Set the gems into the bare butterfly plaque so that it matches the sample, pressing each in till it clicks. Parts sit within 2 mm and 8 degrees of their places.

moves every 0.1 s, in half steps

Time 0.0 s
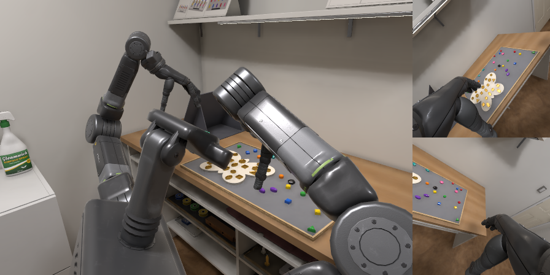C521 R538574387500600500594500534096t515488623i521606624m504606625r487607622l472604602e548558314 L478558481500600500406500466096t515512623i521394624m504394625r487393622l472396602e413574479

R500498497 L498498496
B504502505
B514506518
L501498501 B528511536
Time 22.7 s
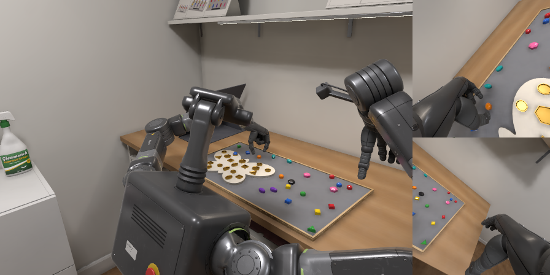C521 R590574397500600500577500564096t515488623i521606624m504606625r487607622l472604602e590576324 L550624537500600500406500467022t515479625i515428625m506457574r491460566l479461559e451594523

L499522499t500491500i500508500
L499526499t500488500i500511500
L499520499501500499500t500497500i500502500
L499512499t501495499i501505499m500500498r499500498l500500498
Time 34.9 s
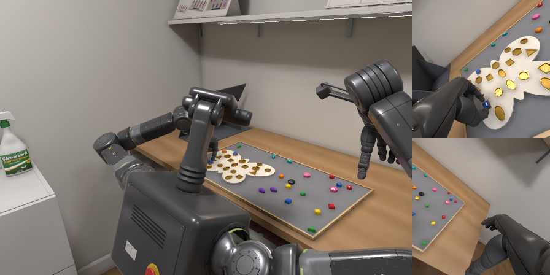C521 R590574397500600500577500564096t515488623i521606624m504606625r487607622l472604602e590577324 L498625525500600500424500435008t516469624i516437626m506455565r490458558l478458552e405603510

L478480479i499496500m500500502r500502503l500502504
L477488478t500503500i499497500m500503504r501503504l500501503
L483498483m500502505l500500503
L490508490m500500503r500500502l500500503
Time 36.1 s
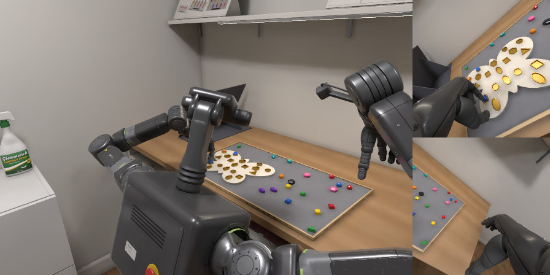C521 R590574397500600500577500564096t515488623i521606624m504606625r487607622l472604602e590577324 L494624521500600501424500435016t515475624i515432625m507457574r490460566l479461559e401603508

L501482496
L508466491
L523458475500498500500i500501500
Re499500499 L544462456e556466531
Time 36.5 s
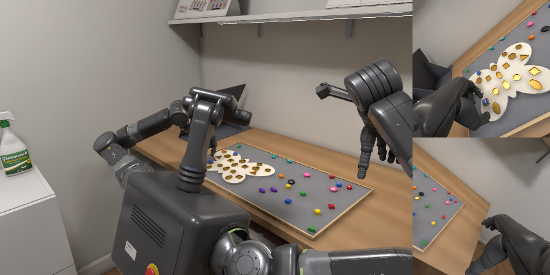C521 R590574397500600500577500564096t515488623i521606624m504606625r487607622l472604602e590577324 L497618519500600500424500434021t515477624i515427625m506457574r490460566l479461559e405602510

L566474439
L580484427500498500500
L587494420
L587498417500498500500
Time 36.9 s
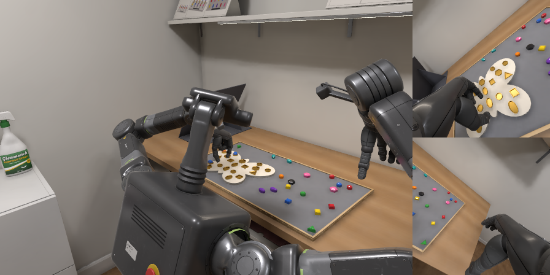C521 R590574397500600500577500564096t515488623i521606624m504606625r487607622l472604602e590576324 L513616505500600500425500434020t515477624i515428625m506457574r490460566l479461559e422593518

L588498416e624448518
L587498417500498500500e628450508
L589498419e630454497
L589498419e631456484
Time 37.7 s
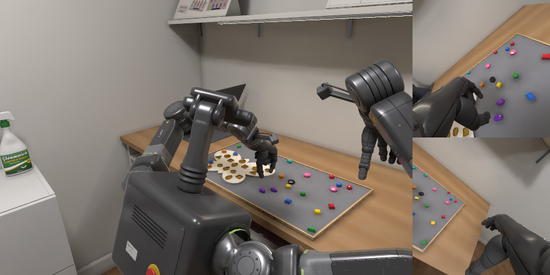C521 R591574396500600500577500564096t515488623i521606624m504606625r487607622l472604602e590576324 L548618474499600500427499432020t515477624i515428625m506457574r490460566l479461559e472577514

L537536464
L518534481e528506491
L504522493e510506498
L499510499
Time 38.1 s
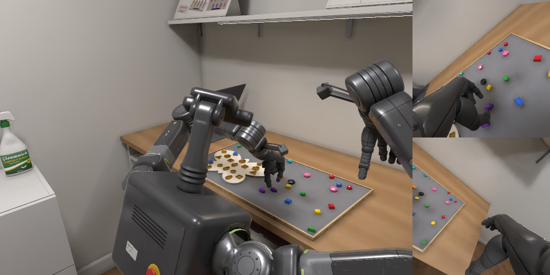C521 R590574397500600500577500564096t515488623i521606624m504606625r487607622l472604602e590576324 L552624470500600500427500432020t515477624i515428625m506457574r490460566l479461559e480578512

L497502500
hold
hold
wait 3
L497500503
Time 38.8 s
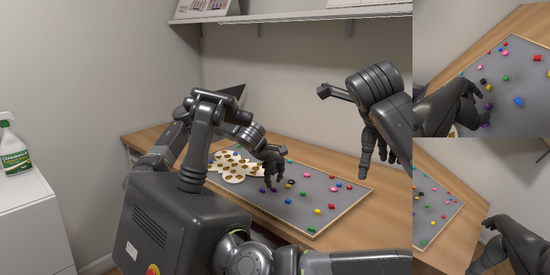C521 R591574397500600500577500564096t515488623i521606624m504606625r487607622l472604602e590576324 L552624470500600500427500432020t515477624i515428625m506457574r490460566l479461559e480578512

hold
hold
hold
L497510497t500499500i500501500
L497522497t500493500i500507500
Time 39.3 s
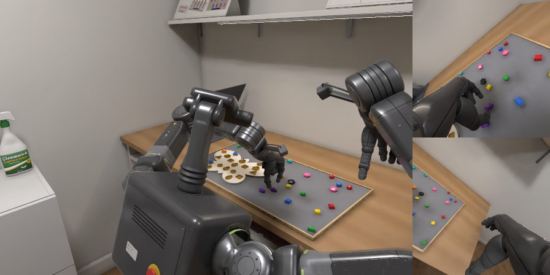C521 R590574397500600500577500564096t515488623i521606624m504606625r487607622l472604602e590576324 L552625471500600500427500432020t515477624i515428625m506457574r490460566l479461559e480579512

L497526497t500490500i500510500
L499518499t500490500i500511500
L497512500t500499500i500502500
L497506500t500497499i500504499m500500497r500500498l500500498
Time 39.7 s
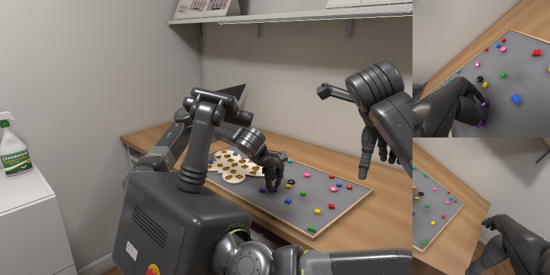C521 R591574397500600500577500564096t515488623i521606624m504606625r487607622l472604602e590576324 L552629470500600500427500432006t515468624i515438625m507457574r490460566l479461559e481581513

Lt500496499i500504499r500500497
L497502500m500500497l500500497
Lm500500497r500500497
Lm500500497l500500498
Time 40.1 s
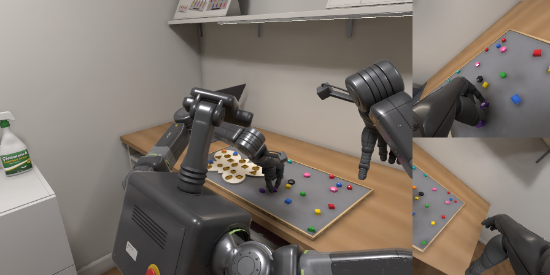C521 R590574397500600500577500564096t515488623i521606624m504606625r487607622l472604602e590576324 L552629470500600500427500432005t515467624i515439625m507456570r491460563l479461556e481581513

Lm500500497r500499498l500499498
L496498499t500495499i501506499r499499498
L496488499i501506498m500500498l500499498
L497480500499504501500t500495499i501507498m500499498r500499498
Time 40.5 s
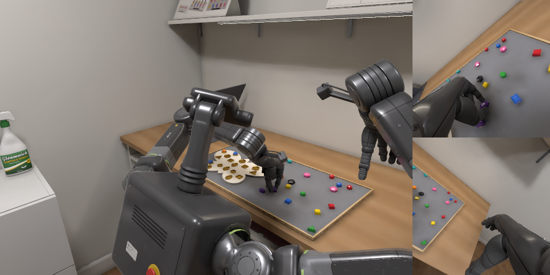C521 R591574397500600500577500564096t515488623i521606624m504606625r487607622l472604602e590577324 L551629470500600500427500432004t515467624i516440625m507456567r490459560l478459554e481581513

L497472503500512500500t501494498m500499498r500499498l500499498
L493468504500520500500t501493498
L488462510499528499500m500500499r500499499
L481460520499534499500e441500521
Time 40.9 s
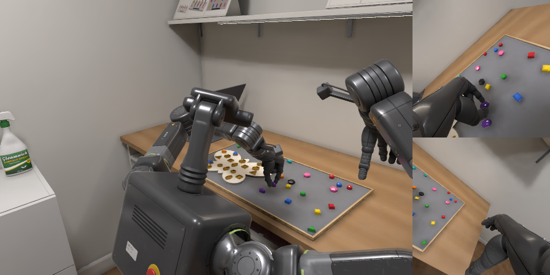C521 R591574397500600500577500564096t515488623i521606624m504606625r487607622l472604602e590576324 L551623471500600500419500441004t515467624i516440625m507455565r490458558l478458552e476580514

L472464529500540500500
L465470533500542500500
L461480538500544500500
L460486542499544499500
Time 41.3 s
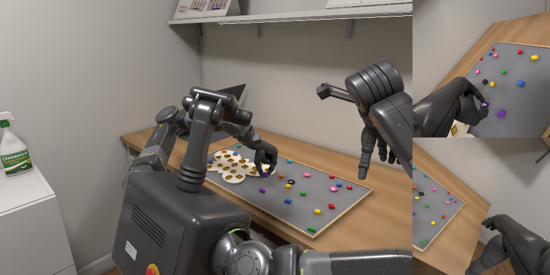C521 R590574397500600500577500564096t515488623i521606624m504606625r487607622l472604602e590576324 L545617477500600500406500466004t515467624i516440625m507455565r490458558l478458552e462583519

L460492542499544499500
L459496543500544500500
L460498542500544500500
L460498542500544500500
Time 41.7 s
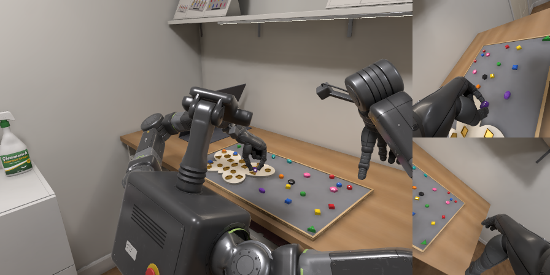C521 R590574397500600500577500564096t515488623i521606624m504606625r487607622l472604602e590576324 L538617485500600500400500491004t515467624i516440625m507455565r490458558l478458552e447591522

L460498542500542500500
L459498541500542500500
L460498542500544500500
L460498542500544500500
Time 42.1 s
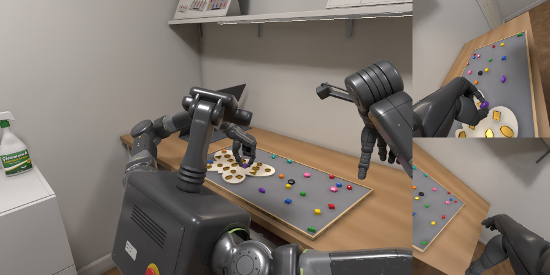C521 R590574397500600500577500564096t515488623i521606624m504606625r487607622l472604602e590576324 L529617494500600500403500524004t515467624i516440625m507455565r490458558l478458552e437596522

L460498542500544500500
L460500542500544500500e477512498
L460502542500544500500e483508498
L461504541500544500500e490508499
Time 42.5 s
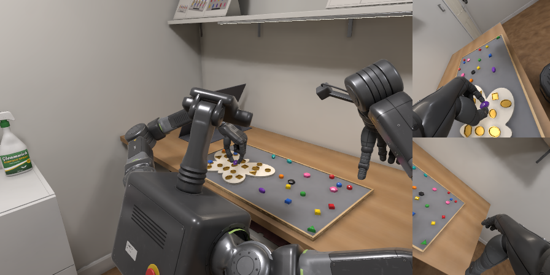C521 R590574397500600500577500564096t515488623i521606624m504606625r487607622l472604602e590577324 L521617502500600500414500551004t515467624i516440625m507455565r490458558l478458552e431599521

L460508539500544500500
L465516533501540501500
L474520528501534501500
L483520517500526500500
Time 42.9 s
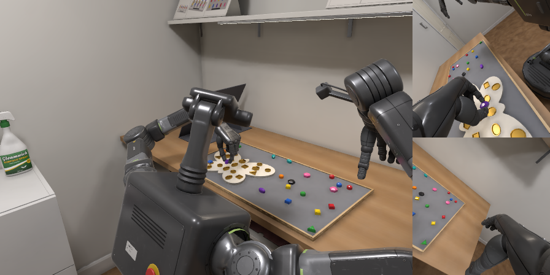C521 R590574397500600500577500564096t515488623i521606624m504606625r487607622l472604602e590576324 L515619509500600500429500571004t515467624i516440625m507455565r490458558l478458552e430601521

L489522509500518500500
L494516503
L497508500501504501500
hold
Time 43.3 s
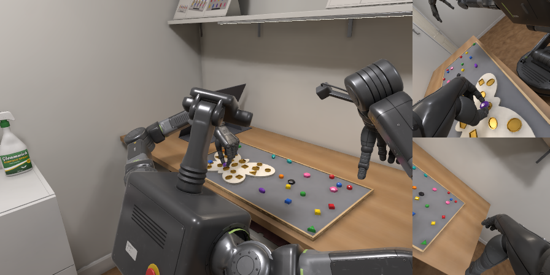C521 R590574397500600500577500564096t515488623i521606624m504606625r487607622l472604602e590576324 L513623511500600500437500578004t515467624i516440625m507455565r490458558l478458552e430603521

L499498499
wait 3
L500496497
hold
hold
L500498497
hold
hold
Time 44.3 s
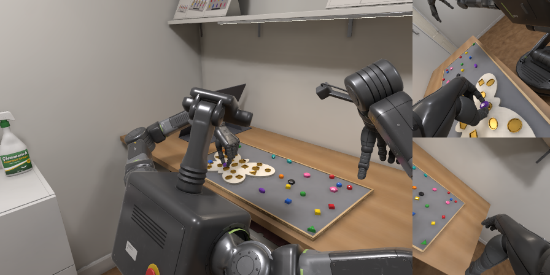C521 R590574397500600500577500564096t515488623i521606624m504606625r487607622l472604602e590576324 L514623510500600500438500578004t515467624i516440625m507455565r490458558l478458552e431602521

L500506500501502499500
L500512500501504499500
L500514500
L500512500
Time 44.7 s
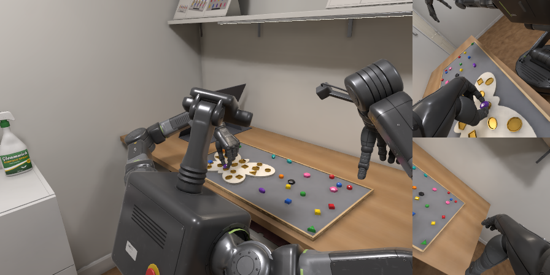C521 R590574397500600500577500564096t515488623i521606624m504606625r487607622l472604602e590576324 L514625511500600501439500579004t515467624i516440625m507455565r490458558l478458552e431603521

L500510500
L497508500
hold
hold
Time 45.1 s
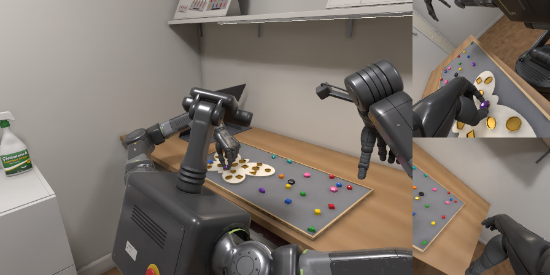C521 R590574397500600500577500564096t515488623i521606624m504606625r487607622l472604602e590576324 L514627511500600501439500579004t515467624i516440625m507455565r490458558l478458552e430604521

hold
L499500499t500497499i500503499
L499498499t499500500i500501500
L499496499t500501500i500499500
L499492499t500502500i500498500
L499486499i500498500
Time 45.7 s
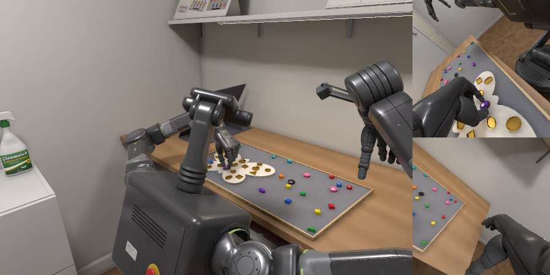C521 R590574397500600500577500564096t515488623i521606624m504606625r487607622l472604602e590577324 L514626511500600500439500579007t515469624i516438625m507455565r490458558l478458552e430604521

L497480500t501503500i500497500
L490478510t500504500i499496500m500500502r500500502l500501502
L482480522l501502503
L481490523t500503500i500498500m500502505r500503504l500501502
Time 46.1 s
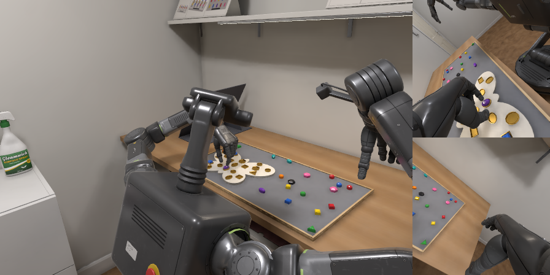C521 R590574397500600500577500564096t515488623i521606624m504606625r487607622l472604602e590576324 L512623514500600500439500579013t515472624i515434625m507455567r490458560l478460555e430603521

L485498516i500499500m499501504r500502504l501502503
L492508506i500499500l501502503
L496512502m500500502r500500502l501501503
Lm500500502r500500502e496496499
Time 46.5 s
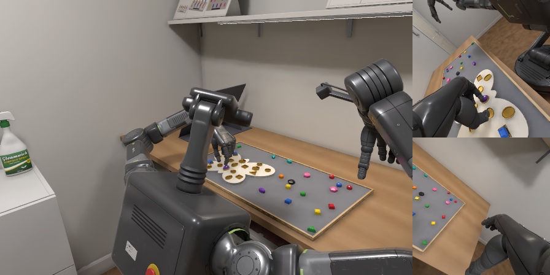C521 R590574397500600500577500564096t515488623i521606624m504606625r487607622l472604602e590576324 L510624515501600500439500579014t515474624i515433625m506457571r490460564l479462558e429603521

Lm500500502r500500502
Lm500500502l500499501
Li500499501m500500502
hold
L499502499t500504501i500494501m500499501l500500501
L499494499
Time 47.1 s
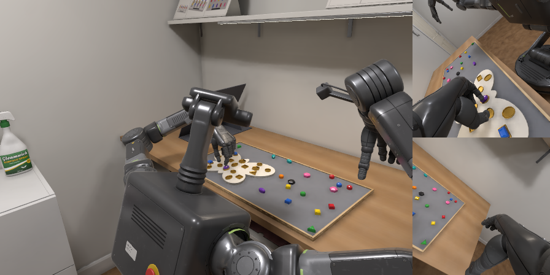C521 R590574397500600500577500564096t515488623i521606624m504606625r487607622l472604602e590577324 L510624515501600500439500579015t515475624i515433625m506457573r490460565l479461559e428602521

L503482494500498500500t500503500i499493500
L511466488500494500500i499494500
L529460475500488500500i500500499
L551464458500482500500i500502500
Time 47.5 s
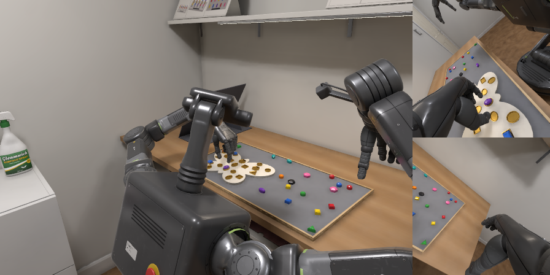C521 R590574397500600500577500564096t515488623i521606624m504606625r487607622l472604602e590576324 L513619513501600500436500577022t515477624i515426625m506456574r490460566l479461560e431601521

L574478440500478500500
L589488430500474500500e562480507
L597494424500472500500i500501500
L596496423501472499500
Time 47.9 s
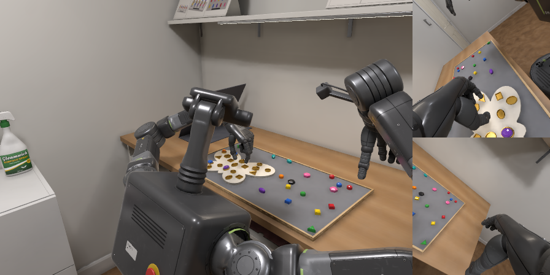C521 R590574397500600500577500564096t515488623i521606624m504606625r487607622l472604602e590576324 L530616501500600500424500565021t515477624i515428626m506456574r490460566l479461560e442597523

L596498423501472499500
L596498423501472499500e588474492
L597500421499472499500e590470486
L597504421500472497500e593472481
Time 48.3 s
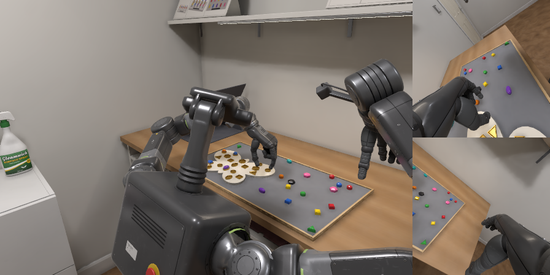C521 R590574397500600500577500564096t515488623i521606624m504606625r487607622l472604602e590576324 L549616486500600500413500550021t515477624i515428626m506456574r490460566l479461560e459592522

L587514431500474497500e584478478
L571524446501478499500
L544532465500484500500
L524534481499490499500
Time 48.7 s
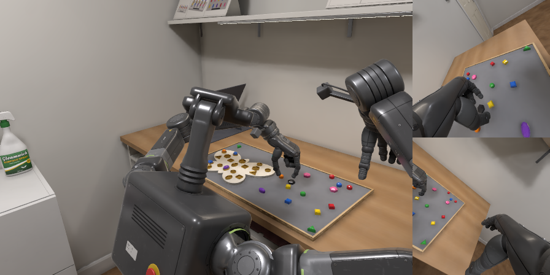C521 R591574396500600500577500564096t515488623i521606624m504606625r487607622l472604602e590576324 L564620475499600500407499536021t515477624i515428626m506456574r490460566l479461560e473589518

L508526494500494497500
hold
hold
hold
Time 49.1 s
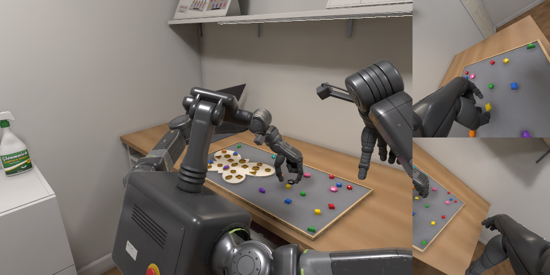C521 R590574397500600500577500564096t515488623i521606624m504606625r487607622l472604602e590576324 L565624474500600500406500534021t515477624i515428626m506456574r490460566l479461560e474591518

L497498500
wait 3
L496498502
hold
hold
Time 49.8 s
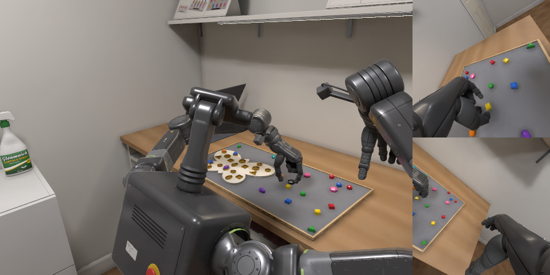C521 R590574397500600500577500564096t515488623i521606624m504606625r487607622l472604602e590576324 L565624474500600500406500534021t515477624i515428626m506456574r490460566l479461560e474591518

hold
L499512499t500498500i500503500
L500524500499498501500t500493500i500509500
L500528500t500489500i501512500
L497520500t500497500i500502499
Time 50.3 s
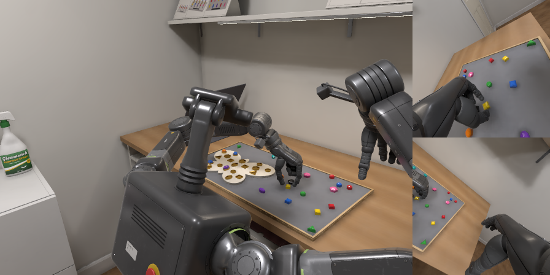C521 R590574397500600500577500564096t515488623i521606624m504606625r487607622l472604602e590576324 L565627474500600500406500533013t515473624i515434626m506456574r490460566l479461560e474593518

L497512500t500496499i500506498m500500499r500500499l500500498
L497506500t500500501i500503500m500500501r500500501l501500500
Lt500498501i500502501r500500501l500500501
Lt500496500i500502500m500500501l500500501
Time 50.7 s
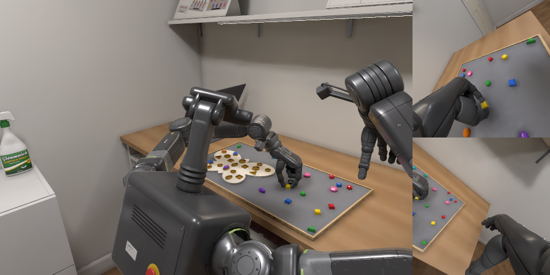C521 R590574397500600500577500564096t515488623i521606624m504606625r487607622l472604602e590576324 L565629474500600500406500533007t515469624i516439625m506456574r490460566l479461559e474594519

Lt500497499m500500499
Lt501496498i501504498m500500497r500500497l500500497
Lt500494498i501506498
L497498500t500493498i501507498m500500497r500500497l501500497
L497486500t500492499m500500497r500500497l501499497
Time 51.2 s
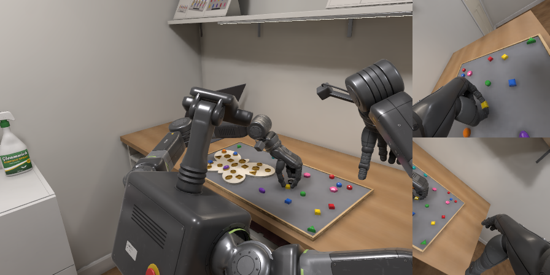C521 R591574397500600500577500564096t515488623i521606624m504606625r487607622l472604602e590576324 L565629474500600500406500533005t515468624i516441625m507456572r490460563l479461557e474594519

L496472502500496500500m500500497r500500497
L493456504501488499500m500500497r500500497l500500498
L483448517501478499500t501493498m500500497r500499498l500500498e482466499
L467444538500470500500e460462504
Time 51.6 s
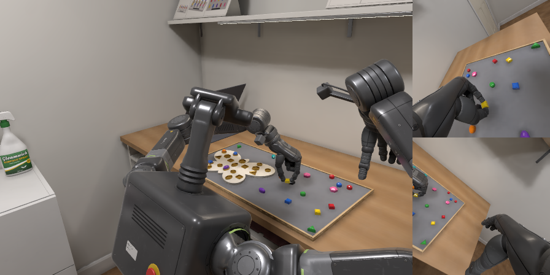C521 R591574397500600500577500564096t515488623i521606624m504606625r487607622l472604602e590576324 L564622476500600500403500526005t515467625i516441625m507456568r490460560l479460554e473590518

L450454558500464500500m500500497r500499498l500499499
L438470574500460500500
L430484582500458500500
L426492587500456500500r499499499l500499499
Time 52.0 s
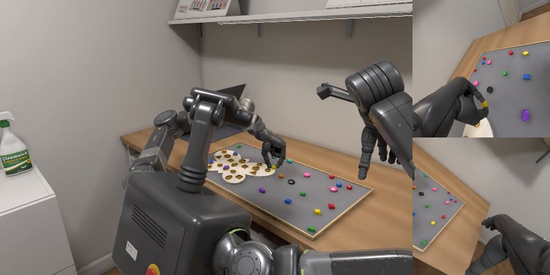C521 R590574397500600500577500564096t515488623i521606624m504606625r487607622l472604602e590576324 L555616487500600500400500503005t515467624i516441625m507456565r491459558l479459553e459587521

L427496585500456500500e417504506
L427498585501456501500
L428498584501458501500
L428498584501458501500
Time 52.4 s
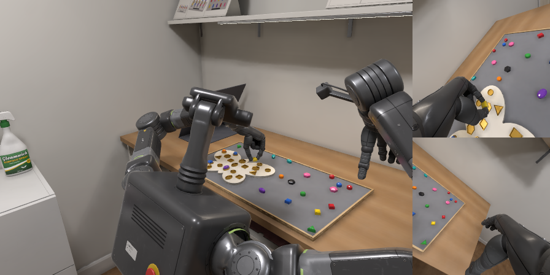C521 R590574397500600500577500564096t515488623i521606624m504606625r487607622l472604602e590576324 L538616506500600500405500470004t515467624i516441625m507456565r490458557l478459552e442588521

L429500587500458500500
L427502585500456500500
L435512577501460501500e443514493
L445522564501464501500
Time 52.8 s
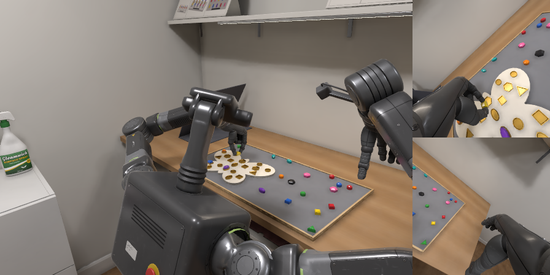C521 R590574397500600500577500564096t515488623i521606624m504606625r487607622l472604602e590576324 L525617522501600500417500444004t515467624i516441625m507456565r490458557l478459552e429592520

L461530543501474501500
L478532523500482500500
L490526510
L496512502501496501500
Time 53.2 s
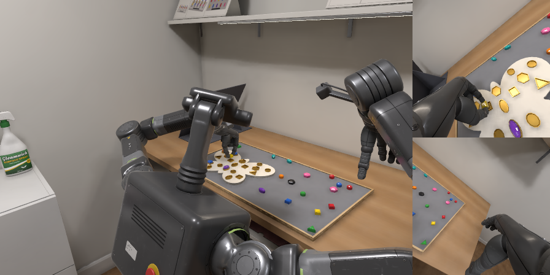C521 R590574397500600500577500564096t515488623i521606624m504606625r487607622l472604602e590576324 L519623529500600500426500433004t515467624i516441625m507456565r490458557l478459552e424595519

L499502499
hold
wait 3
L500496497
hold
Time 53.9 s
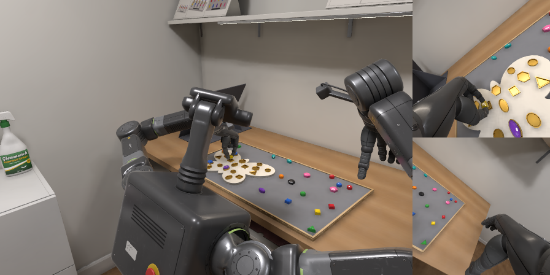C521 R590574397500600500577500564096t515488623i521606624m504606625r487607622l472604602e590576324 L519624529500600500426500433004t515467624i516441625m507456565r490458557l478459552e425595519

hold
hold
L500506500499502499500
L500512500499504499500
L499514499
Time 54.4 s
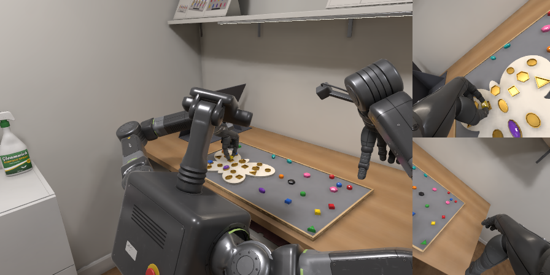C521 R590574397500600500577500564096t515488623i521606624m504606625r487607622l472604602e590576324 L519625529500600499425500434004t515467624i516441625m507456565r490458557l478459552e424595519

L499510499
L499508499
L499508499
L497504497
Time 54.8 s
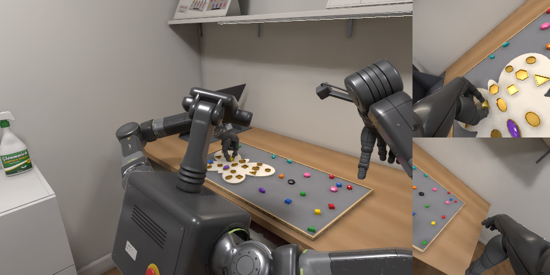C521 R590574397500600500577500564096t515488623i521606624m504606625r487607622l472604602e590576324 L520627529500600500425500434004t515467624i516441625m507456565r490458557l478459552e424596519

hold
hold
L499500499t501495499i500505499
L499498499t500498500i500502500
L499496499t500501500i500499500
